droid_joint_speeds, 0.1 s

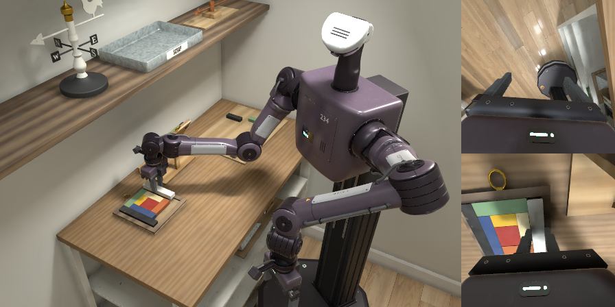R joints 25 9 19 72 2 -99 34, 550 -411 57, 0 0 -100, -84 -55 0, 26. L joints -49 131 30 116 -55 12 147, 424 286 174, 0 0 -100, 0 -100 0, 110. Torso joints 790. Base. Camera 845 831 1152, -36 -72 -60, -89 45 0

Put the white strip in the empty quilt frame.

[0.03, 0.00, -0.02, -0.09, 0.01, 0.06, 0.01, 0.85, 0.00, 0.00, 0.00, 0.00, 0.00, 0.00, 0.00, 0.00, 0.000, 0.000, 0.000, 0.00]
